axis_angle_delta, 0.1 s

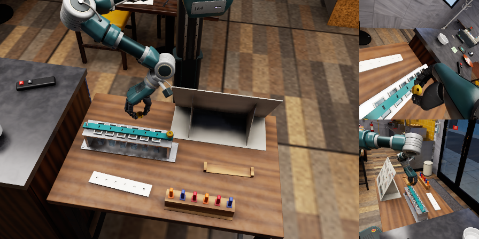R 388 -293 209, 0 1 -100, 11 -99 -1, 21, tips 14 28 124, 24 63 125, 6 64 125, -10 42 56, -22 42 51. Base. Camera 1197 -329 1099, -64 15 -75, 19 98 4

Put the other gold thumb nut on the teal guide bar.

position: -1.6 -5.5 -0.7; rotation: -0.01 -0.01 1.00 23.2; gripper: 0.6; thumb: 0.1 1.2 -0.3; index: -0.1 -0.6 -0.1; middle: 0.0 -0.6 -0.2; ring: 0.0 0.0 0.0; little: 0.0 0.0 0.0
base: 0.0 0.0 0.0
